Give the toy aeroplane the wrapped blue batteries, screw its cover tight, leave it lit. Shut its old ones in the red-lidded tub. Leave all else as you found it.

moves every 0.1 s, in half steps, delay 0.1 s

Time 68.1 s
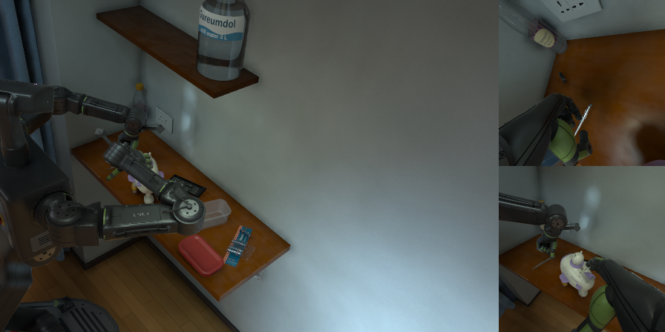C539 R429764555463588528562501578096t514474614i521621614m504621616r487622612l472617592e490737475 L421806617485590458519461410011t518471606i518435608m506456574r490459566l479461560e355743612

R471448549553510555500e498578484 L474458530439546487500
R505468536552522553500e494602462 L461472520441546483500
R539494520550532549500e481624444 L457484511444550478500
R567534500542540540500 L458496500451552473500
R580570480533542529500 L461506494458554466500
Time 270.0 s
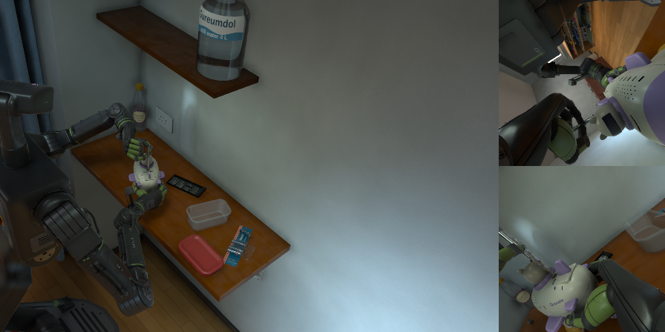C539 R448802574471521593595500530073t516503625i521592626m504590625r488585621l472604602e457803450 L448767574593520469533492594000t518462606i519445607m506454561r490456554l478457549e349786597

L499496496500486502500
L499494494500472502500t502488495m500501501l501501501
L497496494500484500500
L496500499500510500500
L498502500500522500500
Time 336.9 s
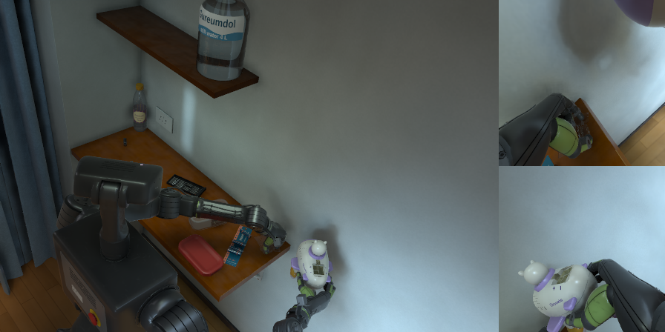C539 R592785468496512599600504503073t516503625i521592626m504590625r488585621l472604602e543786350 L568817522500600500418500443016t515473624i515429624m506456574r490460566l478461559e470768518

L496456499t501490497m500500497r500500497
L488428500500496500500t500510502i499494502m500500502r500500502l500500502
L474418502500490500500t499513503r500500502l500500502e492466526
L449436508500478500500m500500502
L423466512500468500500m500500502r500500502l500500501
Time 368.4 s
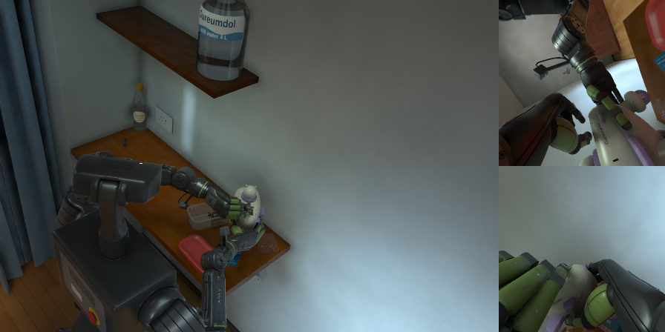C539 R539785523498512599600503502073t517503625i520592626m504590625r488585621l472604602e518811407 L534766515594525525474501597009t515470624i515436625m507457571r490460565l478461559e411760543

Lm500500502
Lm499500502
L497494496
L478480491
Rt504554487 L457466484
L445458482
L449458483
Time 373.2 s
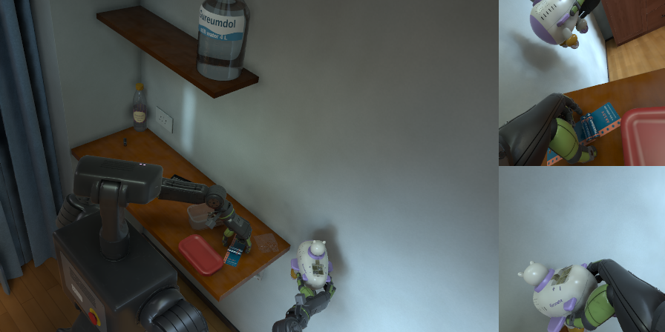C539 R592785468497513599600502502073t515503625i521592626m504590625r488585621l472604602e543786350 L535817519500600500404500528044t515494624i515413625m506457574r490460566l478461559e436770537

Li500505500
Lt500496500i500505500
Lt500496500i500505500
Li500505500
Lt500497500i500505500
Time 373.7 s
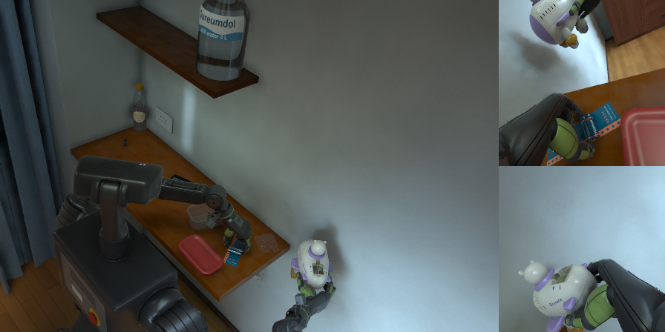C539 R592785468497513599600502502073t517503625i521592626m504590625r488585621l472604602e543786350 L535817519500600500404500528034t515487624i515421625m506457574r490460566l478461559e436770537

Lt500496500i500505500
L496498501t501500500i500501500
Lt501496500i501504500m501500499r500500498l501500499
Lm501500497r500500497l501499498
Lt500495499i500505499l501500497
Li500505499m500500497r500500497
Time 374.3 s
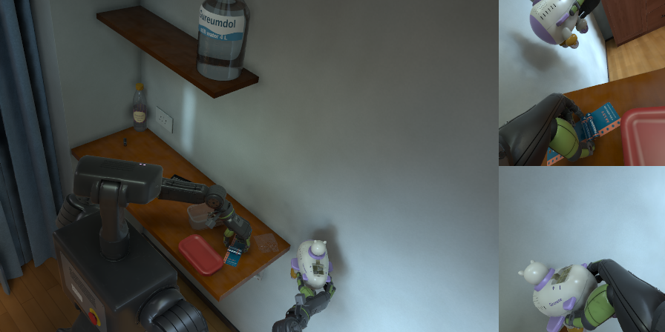C539 R592785468497513599600502502073t517503625i521592626m504590625r488585621l472604602e543786350 L534817519500600500404500528031t515486625i516424626m506457573r490460565l479461558e436770537

Lm500500497l500500498
Lt500495500r499499498
Ll500499499
hold
L498494500
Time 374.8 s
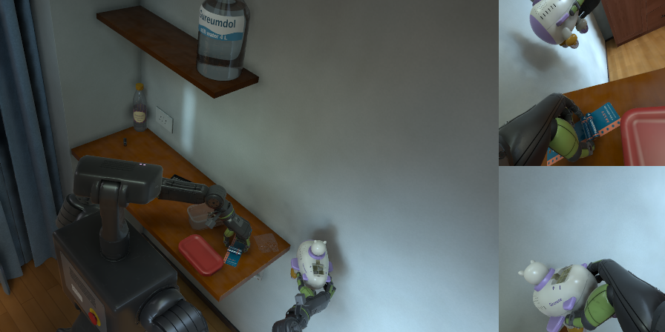C539 R592785468497513599600502502073t517503625i521592626m504590625r488585621l472604602e543786350 L534817519500600500404500528030t515485624i515424625m507457569r490459561l479460555e436770537

L498484500
L501478506
Rt504554487 L503480520
L506490529
L506504527
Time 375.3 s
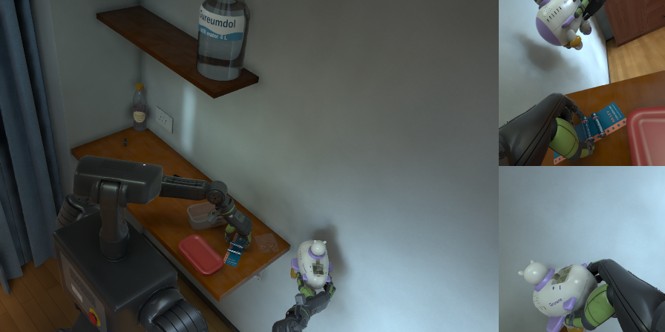C539 R592785468497513599600502502073t516503625i521592626m504590625r488585621l472604602e543786350 L535814522500600500404500528030t515485624i515424625m507457569r490459561l479460555e437769537

L503512518
L499514508
L496510503
L496506501
hold
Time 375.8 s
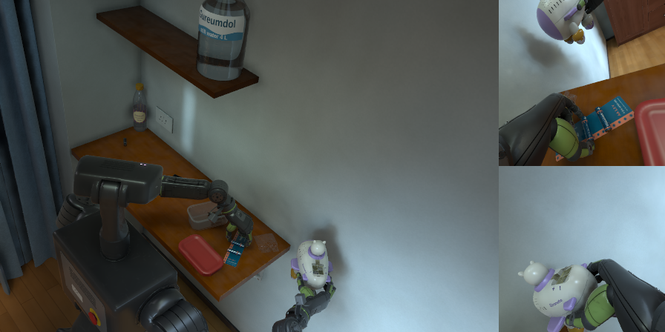C539 R592785468497513599600502502073t515503625i521592626m504590625r488585621l472604602e543786350 L536817525500600500404500528030t515485624i515424625m507457569r490459561l479460555e438769537

hold
hold
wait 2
L496500499
hold
hold
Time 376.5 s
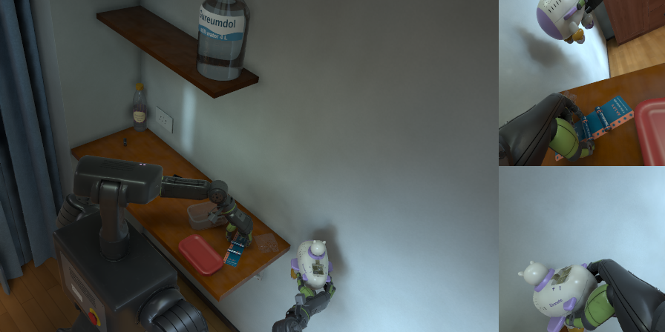C539 R592785468497513599600502502073t515503625i521592626m504590625r488585621l472604602e543786350 L536817525500600500404500528030t515485624i515424625m507457569r490459561l479460555e438770537

Lt500497500i501504500r500500499
Lt500499500i500501500r500500499
Lt500501500i500499500r500500501
Lt500503500i500497500r500500501
Lt500505500i500495500
Lt500509500i500490500m500500502r500500502l500500502
Lt500506500i500492500m500500504
Lm500500504r500500502
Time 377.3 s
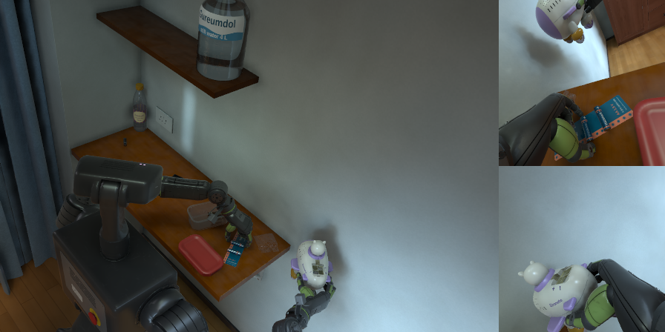C539 R592785468497513599600502502073t515503625i521592626m504590625r488585621l472604602e543786350 L536817525500600500404500528038t515490625i515418625m507457569r490459562l479460556e438770537

Li500499500m500500503r500500502l500500502
Lm500500502r500500502
L498494498
L498478498r500500501
L498460500l501501501
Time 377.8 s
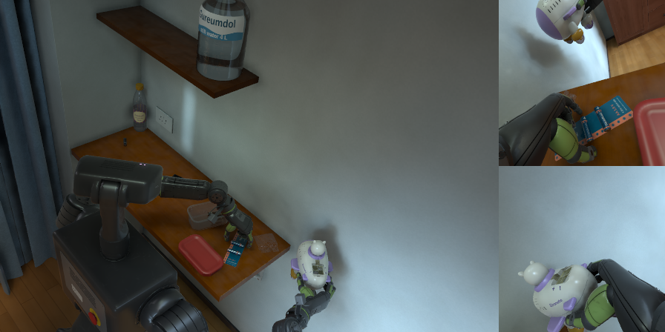C539 R592785468497513599600502502073t515503625i521592626m504590625r488585621l472604602e543786350 L536817525500600500404500528044t515494625i515413625m507457574r490459565l478460559e438770537

L498450500
L498450500
L498466498
L498486498
hold
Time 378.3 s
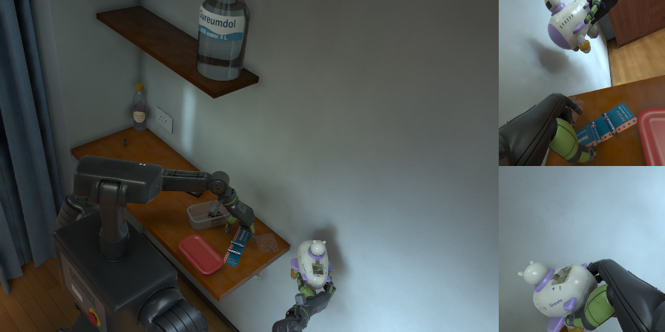C539 R592785468497513599600502502073t515503625i521592626m504590625r488585621l472604602e543786350 L536806525500600500404500528044t515494625i515413625m507457574r490459566l479461559e438765538

hold
L503460467493486519500t500490500i500511500e535466501
L509424438486470539500t500489500i500512500
L510420430489456546500t500490500i500512500
L505444437497448547500t500491500i500512500
L501468453507444544500t500491500i500511500
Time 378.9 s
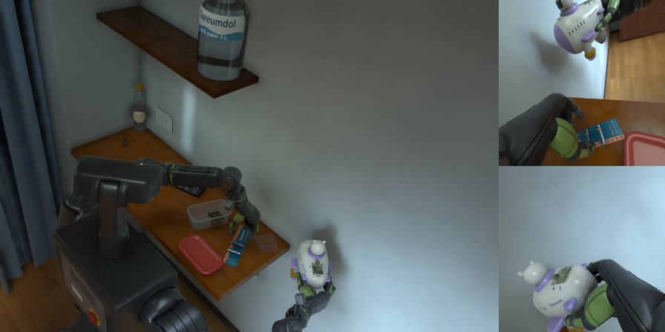C539 R592785468497513599600502502073t515503625i521592626m504590625r488585621l472604602e543786350 L537795515478597491403479509029t515484625i515424625m507457574r490459566l479461559e450756537

L498488470516442540500t500491500i500505500
L497502490525440533500t500500499i500502500
L497508505532440524500t501497499i501506499m500500499r500500499l500500499
L499516518539440516500t500496500i500503500m499500500r500500501l500500501
L500522528542442510500t500496500l500500501
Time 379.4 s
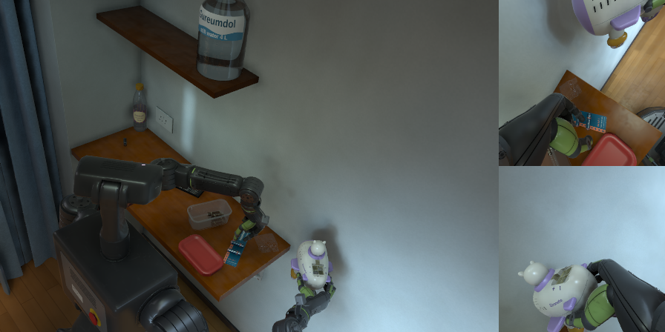C539 R592785468497513599600502502073t515503625i521592626m504590625r488585621l472604602e543786350 L536793509454588487425454453016t515477624i515434625m507457574r490459566l479461559e466747529

L503532536547444501500t500497500r500500501l500500501
L505540544549446493500i500503499r500500499l500500499e530506471
L505550548551448486500t500497500i500504499m500500498r500500497l500500497e524514472
L505552548548454485500t500499500i500502500m500500501r500500499l500500499
L502534530531472489500t500497500i500502500m500500499r500500499l501500499
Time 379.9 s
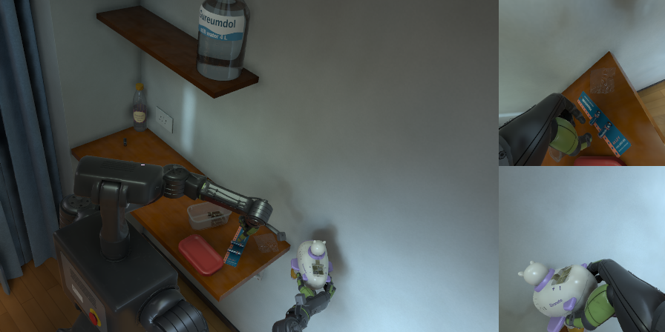C539 R592785468497513599600502502073t515503625i521592626m504590625r488585621l472604602e543786350 L538802520460592502462486408009t515472624i516438625m506457573r490460565l478461559e475747521

L500510510t500500501i500497500m500500502r500500502l501500502
hold
Lt500501500r500500501l500500501
L498502498500502500500
L502520500500508500500
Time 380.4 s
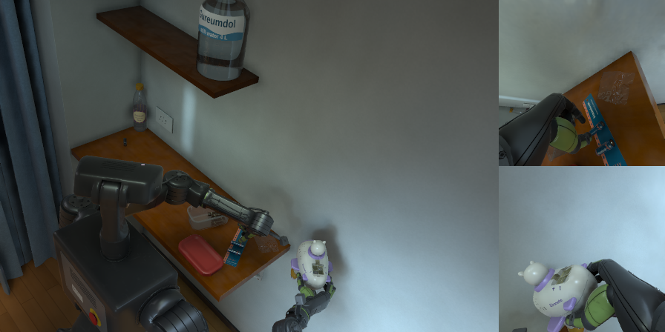C539 R592785468497513599600502502073t515503625i521592626m504590625r488585621l472604602e543786350 L539807524464593510474500404009t515471625i516436625m506457575r490460566l479461560e477750518

L504540499500514500500
L502540502500512500500
L498532500
L496526501502502498500
L496522501
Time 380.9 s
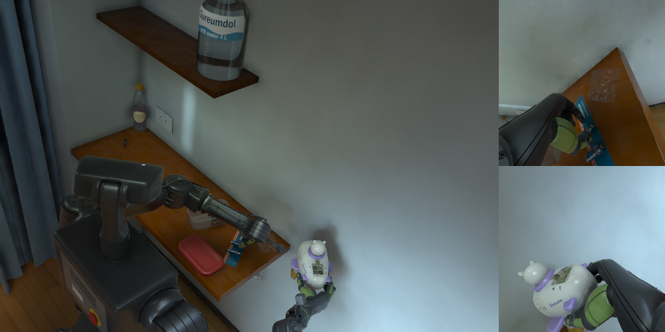C539 R592785468497513599600502502073t515503625i521592626m504590625r488585621l472604602e543786350 L540816524464593512466500406009t515471624i516436625m506457575r490460566l479461560e476754518

L498512500500500500500
Li499499501
hold
hold
L496504499i500498501
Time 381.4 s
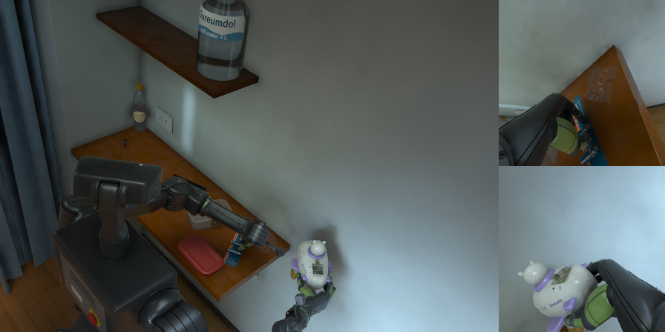C539 R592785468497513599600502502073t515503625i521592626m504590625r488585621l472604602e543786350 L541818524465593514466501406009t515471624i515437625m506457575r490460566l479461560e476756517

L496502499
Li499497501
Lt500495500i500504500
Li501505500
Li501506500
Lt500496500i501507500
Lt500496500i501507499
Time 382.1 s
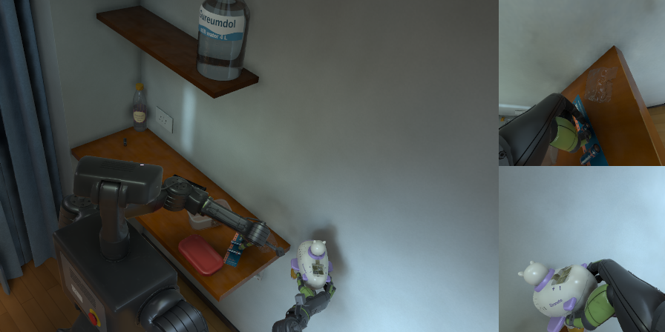C539 R592785468497513599600502502073t515503625i521592626m504590625r488585621l472604602e543787350 L541818524465593514466501406004t515467624i515439626m506457575r490460566l479461560e476756517

Lt500499500i501504499
Lt500496498i501508497m500500499r500500499l500500499
Lt501494498i502510497m500500497r500500497l501500497
Li502510497
Lm500500497r500500497
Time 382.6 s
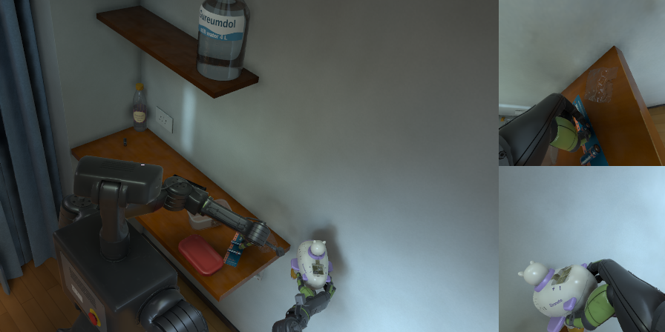C539 R592785468497513599600502502073t515503625i521592626m504590625r488585621l472604602e543786350 L541818524465593514466501406002t515466624i516441626m506457574r490460565l479461559e476756517

Lm500500497r500500497l500500498
Lt500494498m500500497l500500498
hold
Lm500500497r500499498l500499498
hold
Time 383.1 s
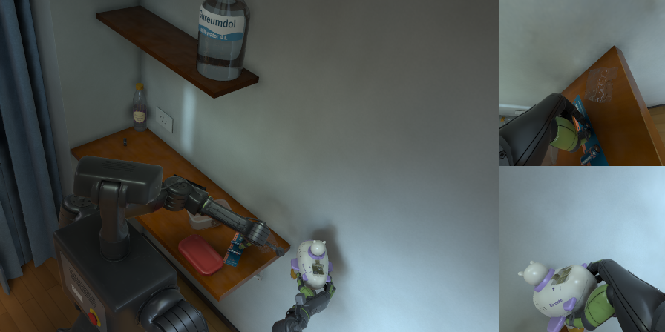C539 R592785468497513599600502502073t515503625i521592626m504590625r488585621l472604602e543786350 L541818524465593514466501406002t515465624i516441626m506457569r490460561l479461555e476756517

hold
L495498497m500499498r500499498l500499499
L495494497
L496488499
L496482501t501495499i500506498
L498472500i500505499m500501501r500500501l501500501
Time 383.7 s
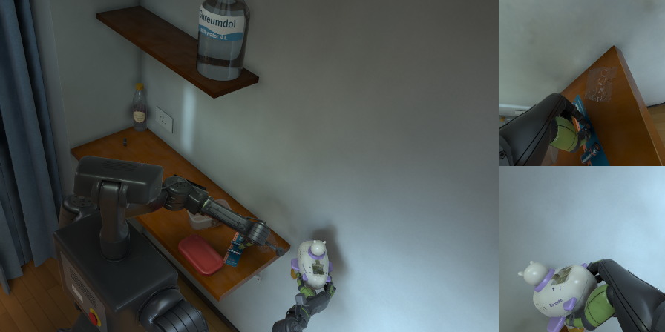C539 R592785468497513599600502502073t515503625i521592626m504590625r488585621l472604602e543786350 L541817524464593513466500406002t515466624i516442626m506455566r490458558l478459553e476755517

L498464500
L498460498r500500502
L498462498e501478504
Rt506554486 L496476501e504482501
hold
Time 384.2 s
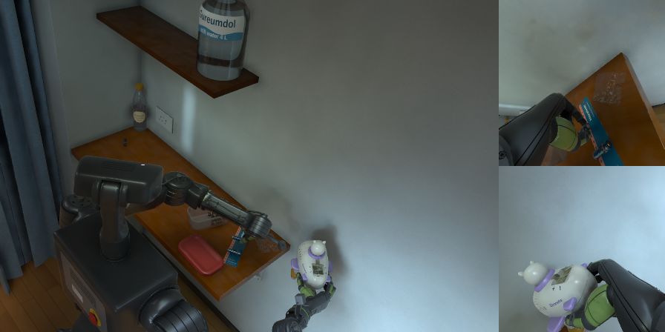C539 R592785468497513599600502502073t515503625i521592626m504590625r488585621l472604602e543786350 L541808524465593513466500406002t515466624i516442626m506456567r490458560l479459554e476751519

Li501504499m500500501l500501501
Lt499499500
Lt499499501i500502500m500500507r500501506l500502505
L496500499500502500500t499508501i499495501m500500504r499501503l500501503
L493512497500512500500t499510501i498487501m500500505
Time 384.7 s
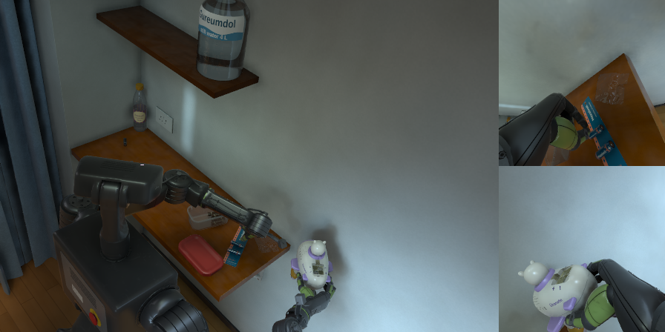C539 R592785468497513599600502502073t516503625i521592626m504590625r488585621l472604602e543787350 L541808524464593513466500406000t515462624i517448625m506457569r491459561l479460556e476750519

L491524497500520498500t500509500r500500502l500500502
L491518497500516498500i499491500m500500502r500500502
hold
hold
hold
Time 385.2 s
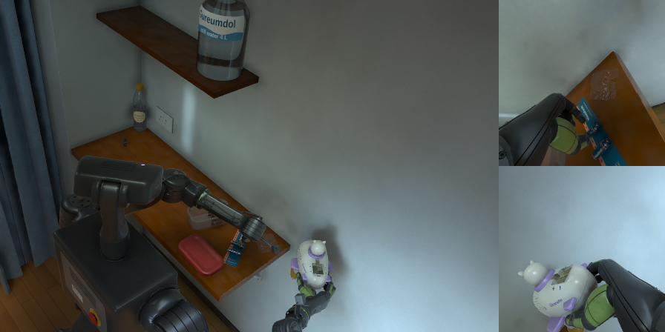C539 R592785468497513599600502502073t516503625i521592626m504590625r488585621l472604602e543787350 L539811524466593517456500410010t515471624i515435626m506456574r490459566l478461560e473752521

hold
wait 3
L498496500
L498496502
hold
hold
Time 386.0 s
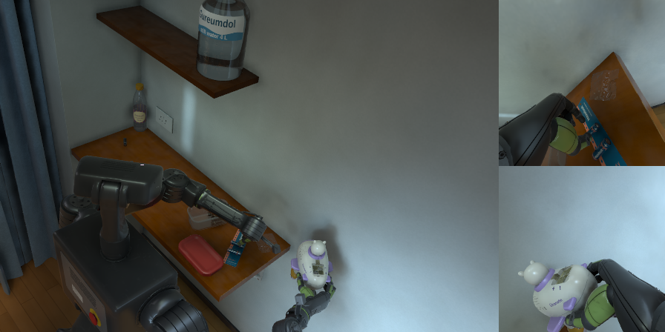C539 R592785468497513599600502502073t516503625i521592626m504590625r488585621l472604602e543787350 L540811524466593517456500410010t515471624i515435625m506456574r490459566l478461560e474752521

hold
L496512501
L496524501
L498526498
L498520498
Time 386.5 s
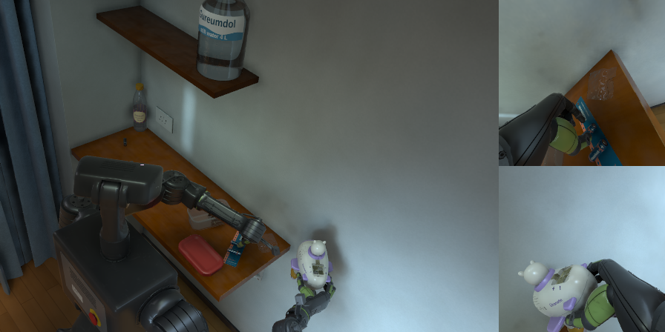C539 R592785468497513599600502502073t516503625i521592626m504590625r488585621l472604602e543787350 L540815524466593517456500410010t515471624i515435625m506456574r490459566l478461560e473753521

L498518500
L496516501
L496510501
hold
hold
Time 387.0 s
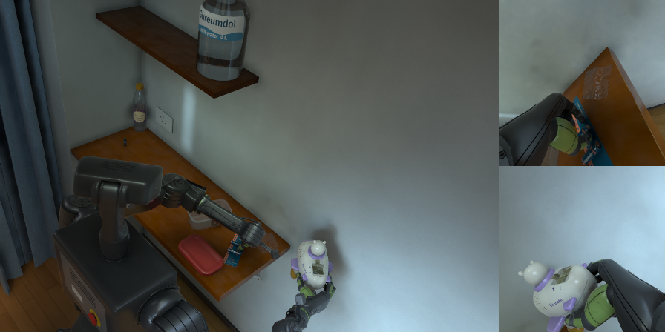C539 R592785468497513599600502502073t516503625i521592626m504590625r488585621l472604602e543786350 L540818524467593517456501410010t515471624i515436625m506456574r490459566l478461560e474756520

hold
L493504497
L493500495
Li500499500
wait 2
Lt500496500i501505500
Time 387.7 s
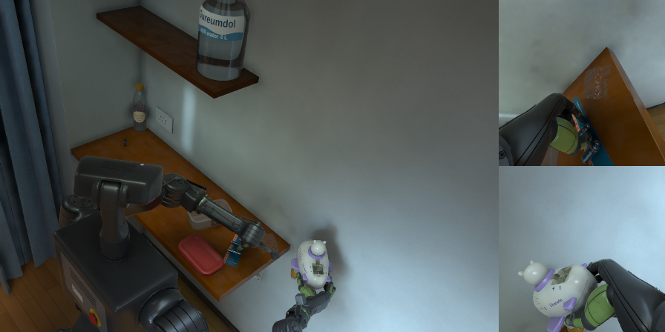C539 R592785468497513599600502502073t516503625i521592626m504590625r488585621l472604602e543787350 L540818523467593517456501410011t515471624i515434625m506456574r490459566l478461560e474756520

hold
Lt500496500
Lt500497500i501507499
Lt500497501i501507500
Lt500497500
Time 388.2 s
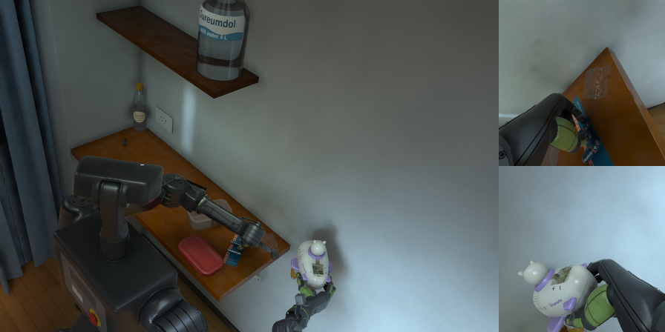C539 R592785468497513599600502502073t516503625i521592626m504590625r488585621l472604602e543787350 L540818523467593517456501410004t515467624i516438626m506456574r490459566l478461560e474755520

Lt500496500i501506500
Lt500497499i501505498
Lt500494498i501508497m500500497r500500498l501499498
Lr500500497
Lt500492498i501509498m500500497l501500497
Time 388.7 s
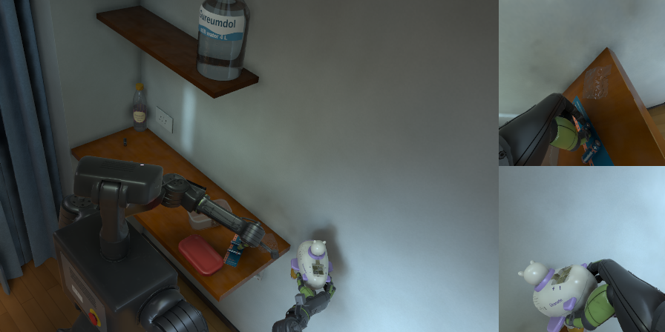C539 R592785468497513599600502502073t516503625i521592626m504590625r488585621l472604602e543787350 L540818523467593517456501410002t515466624i516441626m506456573r490459565l479461559e474755520

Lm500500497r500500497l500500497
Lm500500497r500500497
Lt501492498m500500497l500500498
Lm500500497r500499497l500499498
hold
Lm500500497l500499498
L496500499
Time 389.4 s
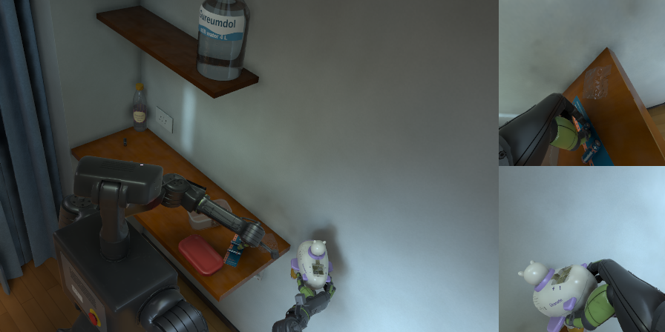C539 R592785468497513599600502502073t516503625i521592626m504590625r488585621l472604602e543787350 L540818523467593517456501410002t515465625i516441626m506456567r490459559l478459554e474755520

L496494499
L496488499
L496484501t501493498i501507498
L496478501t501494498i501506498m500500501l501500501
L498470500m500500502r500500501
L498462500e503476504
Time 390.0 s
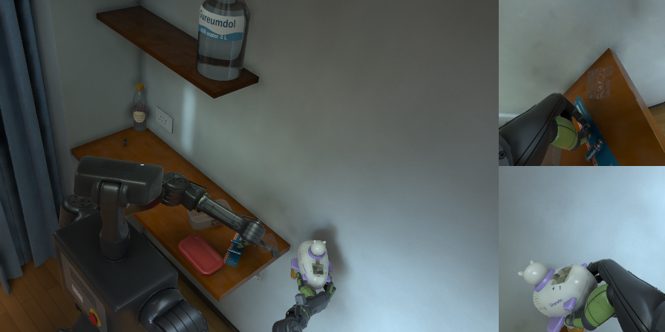C539 R592785468497513599600502502073t516503625i521592626m504590625r488585621l472604602e543787350 L540815523466593517456500410002t515466625i516442626m506456565r490458558l478459553e473754521

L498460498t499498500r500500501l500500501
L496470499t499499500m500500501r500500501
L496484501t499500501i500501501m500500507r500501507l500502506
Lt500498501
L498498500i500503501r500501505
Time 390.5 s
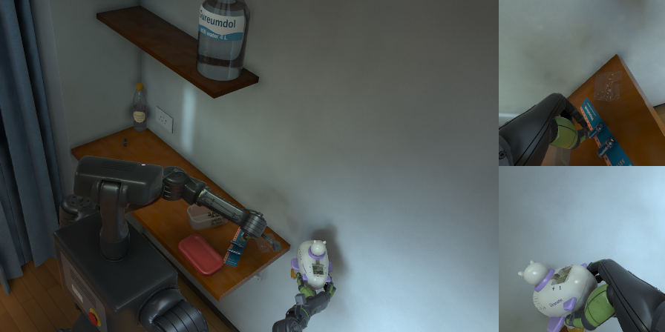C539 R592785468497513599600502502073t516503625i521592626m504590625r488585621l472604602e543786350 L539807523467593517456500410000t515460624i516447625m507456569r490459561l478460555e473750522

Lt500496500
L494502489500496500500t500511500i499488500
L490508475500490500500
L488512463500486500500
L488512461500484500500
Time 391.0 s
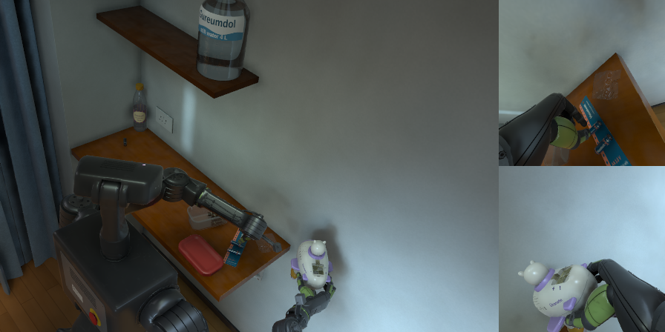C539 R592785468497513599600502502073t516503625i521592626m504590625r488585621l472604602e543786350 L539808521466593516459500409003t515466625i516440626m506456574r490460566l478461560e474751521

L489508469500488500500t500502500
L492504485500494500500
hold
hold
hold
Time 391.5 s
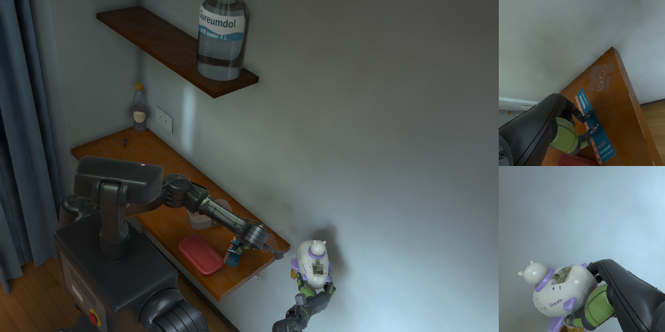C539 R592785468497513599600502502073t516503625i521592626m504590625r488585621l472604602e543786350 L537811515465593513467500406011t515471625i515435626m507456574r490460566l478461560e476753518

L498496500
hold
L498506500
L498522500
L496530501
L496526501
L496518501
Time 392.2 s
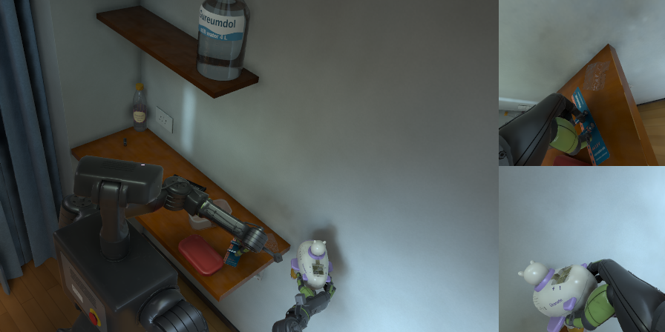C539 R592785468497513599600502502073t516503625i521592626m504590625r488585621l472604602e543786350 L537816515465593512467500406011t515471625i515435626m507456574r490460566l478461560e476756517

L498514500
L498510500
L496506499
Li500499500
hold
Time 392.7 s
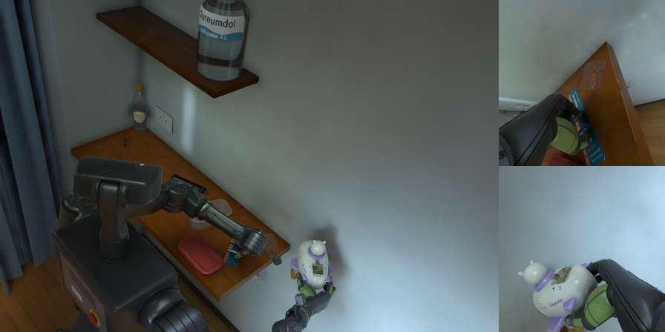C539 R592785468497513599600502502073t516503625i521592626m504590625r488585621l472604602e543786350 L537818515465593513467501406011t515471625i515435626m507456574r490460566l478461560e476757516

hold
L496502501
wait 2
Lt500495500i501505500
hold
Lt500494500i501506500
L496502499t500495500i501507500
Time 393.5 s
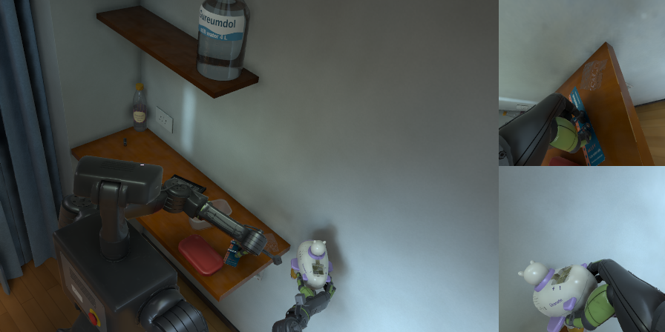C539 R592785468497513599600502502073t516503625i521592626m504590625r488585621l472604602e543786350 L538818515465593513467501406006t515467625i515436626m507456574r490460566l478461560e476757516

Lt500495500i501508500
Lt500495500i501509499
Lt500497499i501508498
Lt501494497i502511496m500501497r500500497l501499498
Li502510496m500500497
